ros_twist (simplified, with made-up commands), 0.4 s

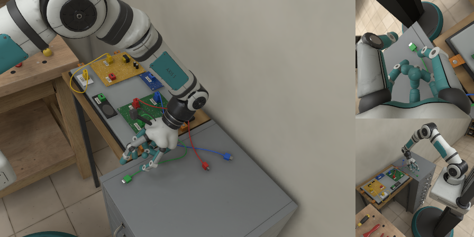R 463 -150 62, -60 14 -79, 77 -18 -61, 55, tips 0 -66 147, 22 -6 147, -9 -15 110, 14 -18 86, -22 -6 146. Base. Camera 124 -575 853, 50 44 -74, 71 -70 6

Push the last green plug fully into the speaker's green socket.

twist: {linear: {x: -0.013, y: -0.006, z: -0.030}, angular: {x: 0.02, y: 0.05, z: 0.00}}
gripper: {position: 0.057}
thumb: {thumb_x: 0.000, thumb_y: 0.000, thumb_z: 0.000}
index: {index_x: 0.000, index_y: 0.000, index_z: 0.000}
middle: {middle_x: 0.000, middle_y: 0.000, middle_z: 0.000}
ring: {ring_x: 0.000, ring_y: 0.000, ring_z: 0.000}
little: {little_x: 0.000, little_y: 0.000, little_z: 0.000}
cmd_vel: {linear: {x: 0.000, y: 0.000}, angular: {z: 0.000}}
